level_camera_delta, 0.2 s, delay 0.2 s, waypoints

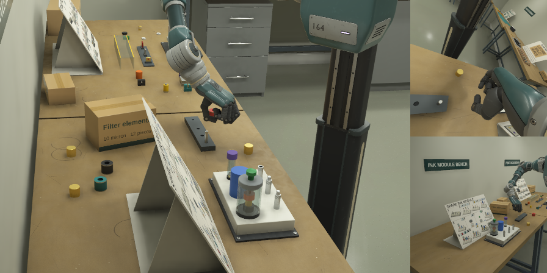R 72 696 1546, 1 100 0, 98 -1 -19, 7, tips 18 31 106, 18 63 108, 6 43 74, -10 40 66, -22 39 59. Base. Camera 803, 2 43 90, 100 -5 0

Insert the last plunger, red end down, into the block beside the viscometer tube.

R472520560500494501501t500500500i500500500m500500500r500500499l500500499 B500500500
